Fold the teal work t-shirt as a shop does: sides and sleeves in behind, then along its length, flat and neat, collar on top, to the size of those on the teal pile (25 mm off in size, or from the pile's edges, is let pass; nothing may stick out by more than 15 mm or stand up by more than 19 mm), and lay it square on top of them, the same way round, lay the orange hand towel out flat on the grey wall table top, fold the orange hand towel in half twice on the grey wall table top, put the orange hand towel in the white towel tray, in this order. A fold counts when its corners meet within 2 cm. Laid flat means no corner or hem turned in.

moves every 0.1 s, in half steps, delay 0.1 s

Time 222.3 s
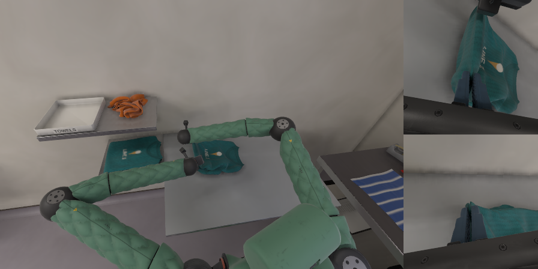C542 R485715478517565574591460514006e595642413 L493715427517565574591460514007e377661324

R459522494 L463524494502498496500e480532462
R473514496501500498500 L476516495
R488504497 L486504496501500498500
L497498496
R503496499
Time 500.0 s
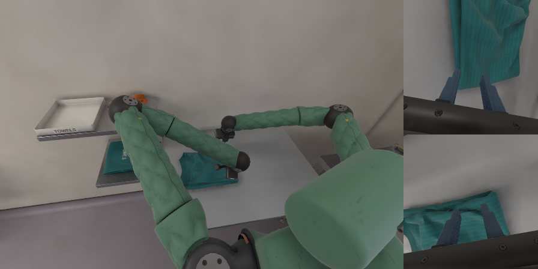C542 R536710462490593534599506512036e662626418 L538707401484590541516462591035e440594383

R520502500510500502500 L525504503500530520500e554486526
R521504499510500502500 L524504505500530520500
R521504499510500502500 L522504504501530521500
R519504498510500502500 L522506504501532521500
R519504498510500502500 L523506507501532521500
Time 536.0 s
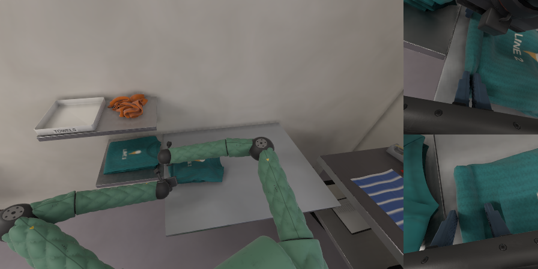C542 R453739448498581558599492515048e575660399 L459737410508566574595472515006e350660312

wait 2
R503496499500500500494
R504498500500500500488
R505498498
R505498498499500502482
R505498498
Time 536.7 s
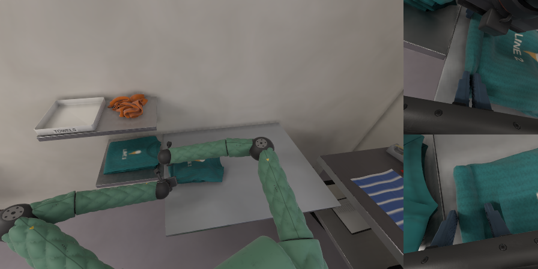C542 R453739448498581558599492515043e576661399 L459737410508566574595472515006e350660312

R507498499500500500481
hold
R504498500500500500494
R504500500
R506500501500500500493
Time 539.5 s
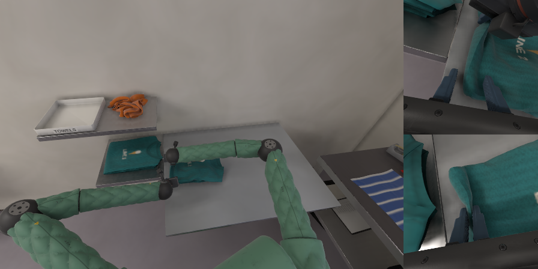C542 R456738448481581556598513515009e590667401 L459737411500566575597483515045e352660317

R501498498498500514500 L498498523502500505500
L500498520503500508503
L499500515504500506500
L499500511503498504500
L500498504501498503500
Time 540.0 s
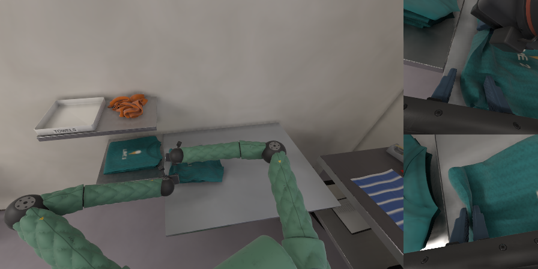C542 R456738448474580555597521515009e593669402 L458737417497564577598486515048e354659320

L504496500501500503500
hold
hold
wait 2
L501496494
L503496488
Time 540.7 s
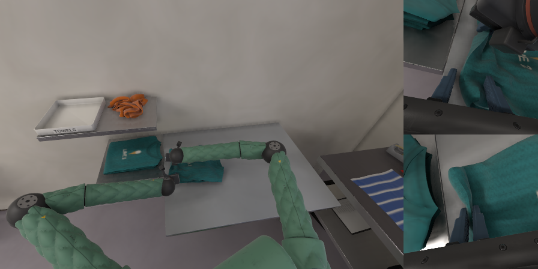C542 R456738448474580555597521515009e593669402 L458737417496564577598488515048e355659321

L504496482
L504496478
L505490476
L505482476
L502472486
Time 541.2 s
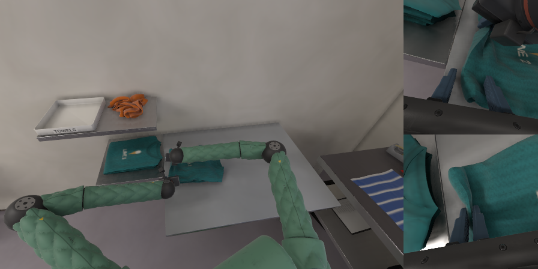C542 R456738448474580555597521515009e593669402 L459736412497564577598488515048e353659319

L500468500
L498470513
L500476520e506486505
L499488522
L498500519
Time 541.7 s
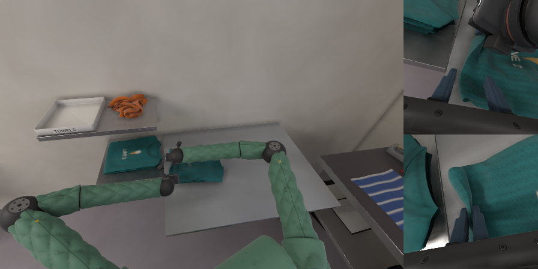C542 R456738448474580555597521515009e593669402 L458730414496564577598488515048e354656318

L498506513
L498506508
hold
L503498499
hold
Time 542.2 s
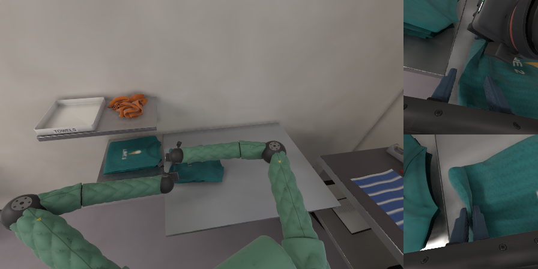C542 R456738448474580555597521515009e593669402 L457732417496564577598488515048e354656319

hold
L503500499
L503504499
L503508499
L503510499
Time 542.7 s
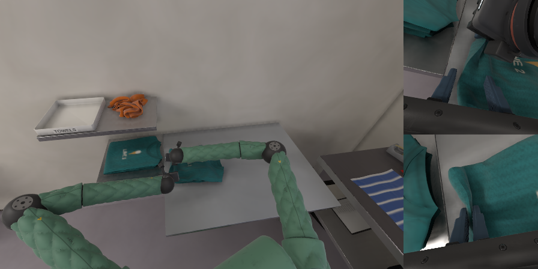C542 R456738448474580555597521515009e593669402 L458733417496564577598488515048e354657319

L504514500
L504516500
L504516500
L503514499
L503510499
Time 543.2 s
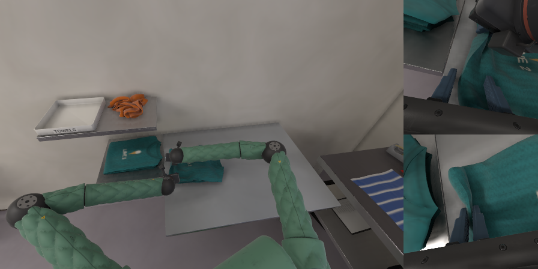C542 R456738448474580555597521515009e593669402 L458738418496564577598488515048e355659321

L503506499
hold
hold
hold
L504500500500500500494
L504498500500500500488
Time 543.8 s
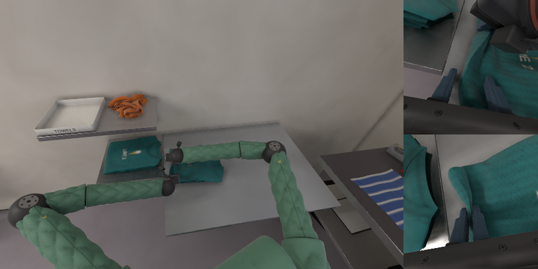C542 R456738448474580555597521515009e593669402 L458738418497564577598487515047e355660322

L505498498
L505500498499500502493
hold
L504500500500500500493
L505500498
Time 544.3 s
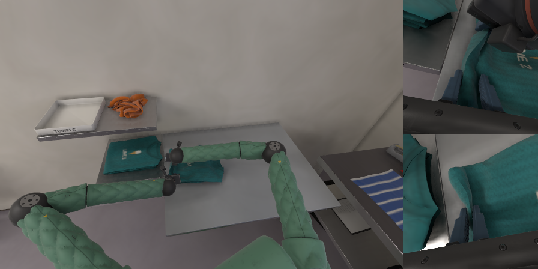C542 R456738448474580555597521515009e593669402 L459738418497563577598487515025e355660322

L505502498498500499493
L507502499
L507502499499500502492
hold
L504502500499500502494
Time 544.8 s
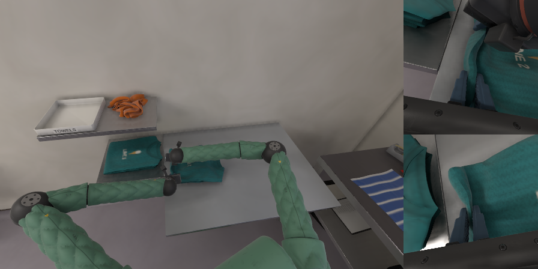C542 R456738448474580555597521515009e593669402 L460738418497563577598488515014e356660323

L504502500498500499500
L504504500498500499495
L505502498500500500495
L507502499
hold
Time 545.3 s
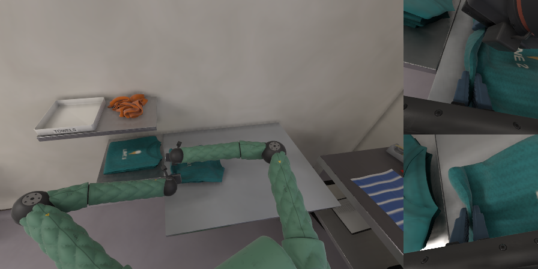C542 R456738448474580555597521515009e593669402 L461738418497563578598487515008e356660324

hold
hold
R509490500 L509494500498500499500e506492510
R515480501500498500500 L516484499497500496500
R526466501501498498500e512482497 L524470500499500493500
R535456501 L530456501502498492500
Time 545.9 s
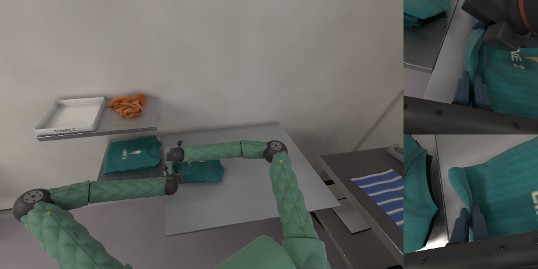C542 R458735448474580555597520516008e596666401 L464736418498564577598485515008e358658325

R543442503500498496500 L539442501502498490500
R549436503 L548436501502498492500
R553432505499500497500 L552432502501500494500e527466526
R554436503 L553434505500500496500e531462528
R557434505 L553432505502500496500e533462529
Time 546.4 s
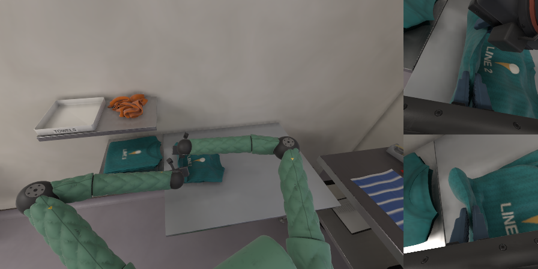C542 R471719450476580555597518516008e607657398 L475720419501563578596478516008e363649330

R556436502500502500500 L554434503e535464530
R555436501 L554436503501502498500e536464528
R556438504 L554438503
R557434505 L557434505501502498500
R556438502e543484485 L556436504501500498500
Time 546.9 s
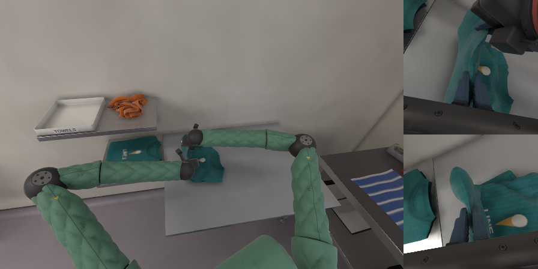C542 R485703451477580555597518516008e621650394 L489704421503562578596477515008e373638336

R558436503500502500500e542478482 L556434504501500498500
R556436502e542482482 L556436502
R556436502e542486482 L556436502
R556436502e542488482 L556436502
R556436502e540488481 L556436504499500502500
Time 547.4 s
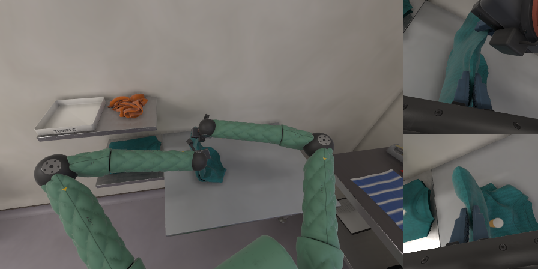C542 R500687452477580555597518515008e634643388 L503687422504562578596476515008e384627341

R556438504 L556436504
R556438502 L556436502501500503500
R556438502 L556438502e553462519
R556438502 L556438504
R556438504 L556438502499500502500
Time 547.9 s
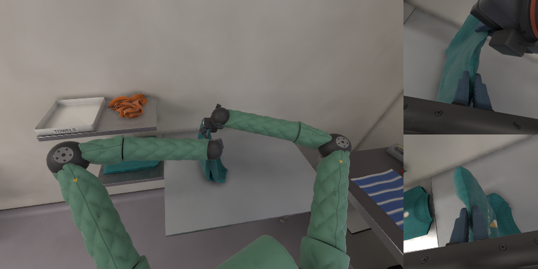C542 R514672453477580555597518515008e646639381 L518672423502562578596478515008e398615344

R557438505 L558438503
R557440505e532492480 L557440505499500502500
R557442505e532492480 L556440504501500503500
R556440502 L556438504
R558440503 L557440505501500503500
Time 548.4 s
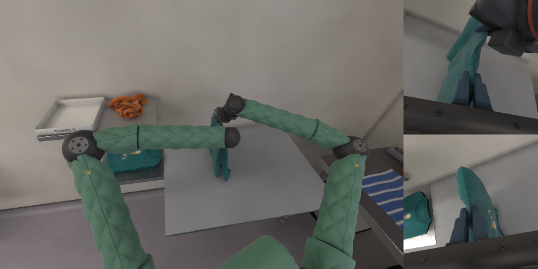C542 R530656455477580555597518515008e656635374 L533656425501563578597480515008e412606347

R556444504 L557442505e559478515
R551450504 L551450504e555480510
R539458501 L539458501499502502500
R529468500 L526468501
R519478502 L518476500502500501500
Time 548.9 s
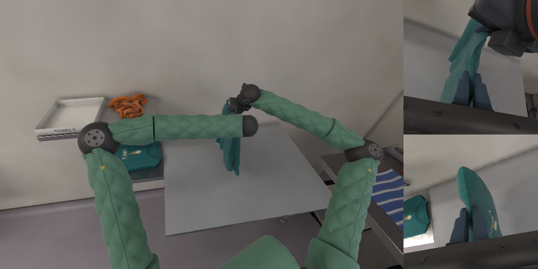C542 R543645456477580555597518515008e662634369 L546645426500564577597482514008e425600348

R509486500 L509486500
hold
L499496497
hold
hold
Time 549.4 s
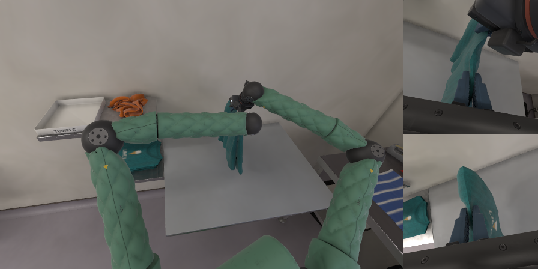C542 R544644457477580555597518515008e663634369 L548644426500563578597482515008e426599348

hold
R495496496 L497496496
R494496495 L494496495
hold
hold
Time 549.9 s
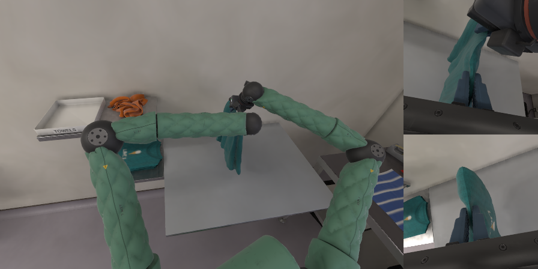C542 R544644456477580555597518515008e663634369 L547644426500563578597482515008e426599348

hold
hold
hold
hold
hold
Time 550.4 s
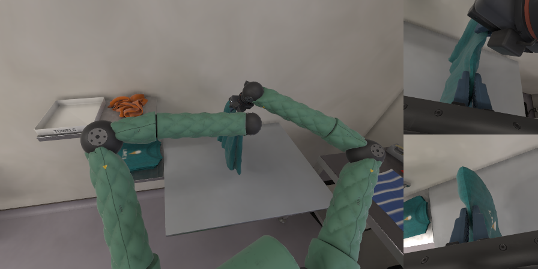C542 R544644456477580555597518515008e663634369 L547644426500563578597482515008e426599348

hold
hold
R502498505 L502498505
R506498516 L506498516
R511500527 L511500527
R513500537e492512512 L516500536500498500500
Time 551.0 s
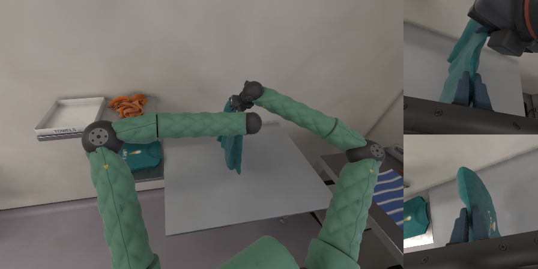C542 R545644459477581555597518515008e663635369 L548644429500563578597482514008e428600350

R518502546502498501500e492512512 L520502547
R521502554 L523502555
R522502557 L524502558501498498500
R520500560500498500500 L523502559e546522533
R519500558 L521502559
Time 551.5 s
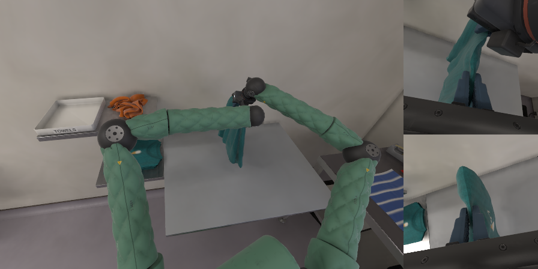C542 R551646473476580554597518516008e661637372 L554645443499563577597482516008e437603357

R519502558502498501500 L521500559502498501500
R519502558 L521504559
R520504560502498501500 L522506561
R516508560 L518508560501498498500e548532534
R512512559501498498500 L515510558501496498500e549530532
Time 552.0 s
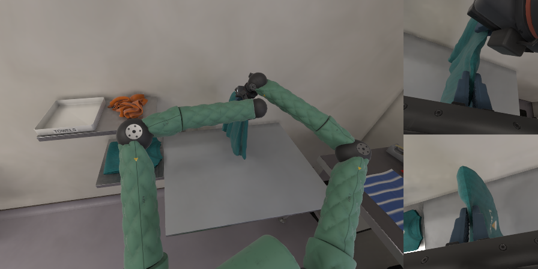C542 R556648489474580554597519518008e656641376 L561647460497563577597483518008e448608363

R497520547501496498500 L500520547501496498500e533534529
R479528534502494501500 L484530534502496496500
R457532517502496501500 L461532517503496495500
R445528503e460514528 L446530506503496495500
R437530492502498501500e464514525 L441530494
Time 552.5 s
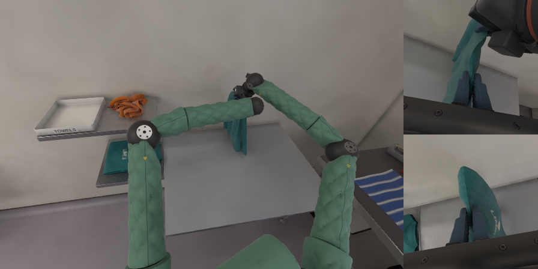C542 R552655500473580553596518521008e649644381 L557655470496563577596480521007e446613366

R439530489e467516522 L443530491502498496500
R442530488 L443532489501498494500
R441530490504500502500 L443532489501500494500
R439530489 L439530489501500494500
R440528487503500504500 L440530487e446526497
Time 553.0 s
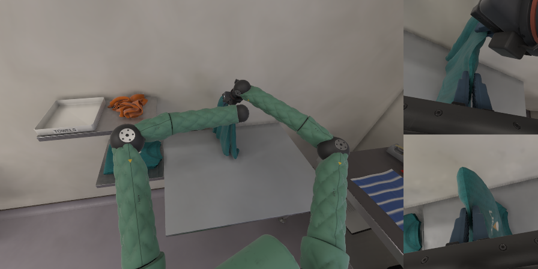C542 R537664498472579555596519522008e643646385 L543664468498562578594475522007e430618365

R441526485 L441530485502500496500e452524495
R443530484 L442530486502500496500e449528496
R442532486502500501500 L442532488501500494500e448534498
R442532488504500502500 L444532487
R444534487 L445536485500500496500
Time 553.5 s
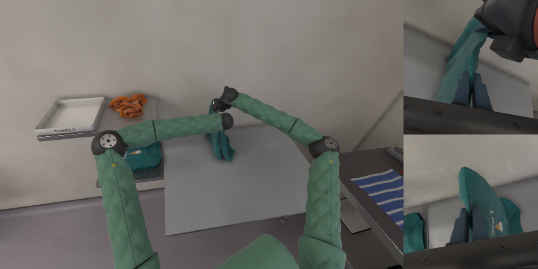C542 R521673495471578556595520522008e636648389 L527673465501561579593471521007e415622361

R447534486504500502500 L447538486500500496500
R447536486 L446538488502500496500
R447538486 L447538486502500496500
R448538484502500501500 L447538486500500496500e455538492
R448536484504500502500 L450538485500500496500e460534492
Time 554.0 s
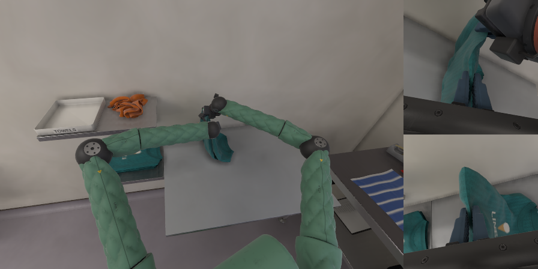C542 R507683492471577557595520522008e629652392 L513683462503561579592468521007e401630357

R448538484 L450540485502500496500e459536489
R450538485e454522518 L450540485502500496500
R449542487502500501500e452522517 L450542485
R449538487 L449538487502498496500
R448538484 L450540485
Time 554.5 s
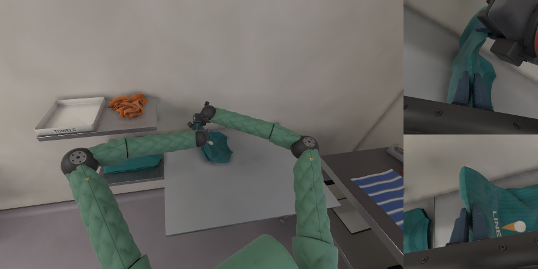C542 R493695489470575559595520522008e620654396 L499695459505560580591465521007e389637351

R451538486502500501500 L450540485500500496500
R450540485504500502500 L451540486
R451540486 L451540488502500496500
R451536486 L454540485502500496500
R450538485501500503500e447528513 L450540485502500496500e464536478
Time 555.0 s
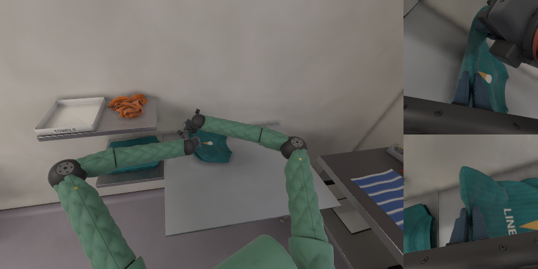C542 R480706486470574560595520522008e609659399 L486706456507559580590462521007e377647345

R450536485503500504500 L451538486500500496500
R450536483504500502500 L452538484500500496500
R450536485504500502500 L450536485502500496500
R447534486504502502500 L447534486502500496500
R445532485 L445534485500500496500
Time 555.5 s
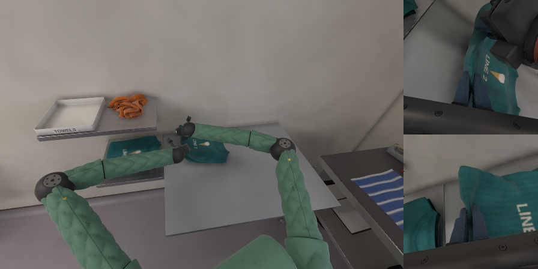C542 R466716483469573562595521522008e598664401 L472717453509558581589458520007e366655336

R448530484502500501500e438524506 L448530484
R452524484e443522504 L454526485501500498500
R463516489504500502500 L464520487
R473514492 L471514491
R480510491 L481510493
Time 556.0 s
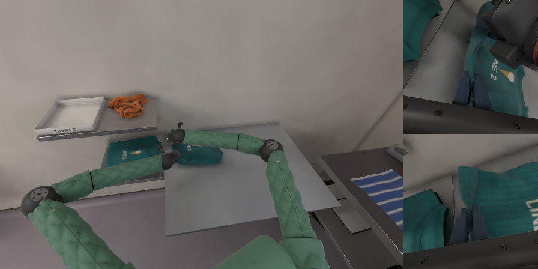C542 R453724480470571563595521522008e587667401 L459725450510558581588456520007e358661328

R490504493 L491504496
R499498497
hold
hold
hold
R503496499 L503496499501500498500
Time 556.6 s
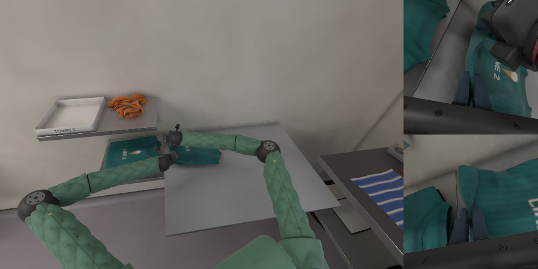C542 R451725479469571563595521522008e586668401 L457726449510558581588456520007e357662326

R504496500 L504496500
R507496499 L504496500
hold
hold
R501496498
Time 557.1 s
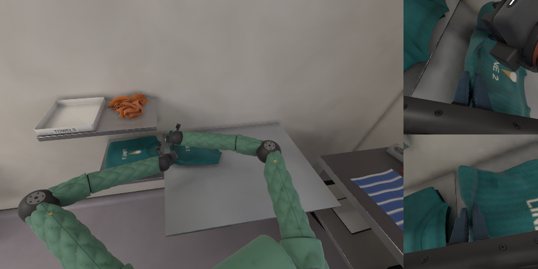C542 R451725479469571563595521522008e587668401 L458726450511558581587456520007e357662327

hold
hold
R512492497 L512490497499500502500
R523484493498500499500 L523484493500500504500
R537474491498502499500 L536476490499502506500e521478525
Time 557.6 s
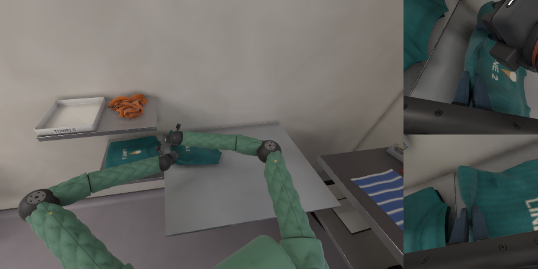C542 R453724479470571563595521522008e589667401 L460725449510558581588457520007e359661328

R544468487496502498500 L540468486499502506500
R552458483496502498500 L548456483498504508500
R554448479496502498500 L551448480498504508500
R557440478496504498500 L555442477498504508500
R556442476495502497500e537472491 L553440476498504508500
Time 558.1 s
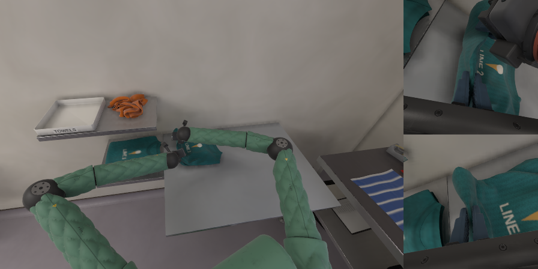C542 R466713475472574562596520519008e601660400 L471714445508559580591463518007e364652333

R556438476495502497500 L551438476498502508500e535452523
R553438476494502499500 L549436477498502508500
R550436477494502499500 L549434477498502508500
R550438477495502497500 L547436476498502508500
R545432475496500498500 L545432475498502508500
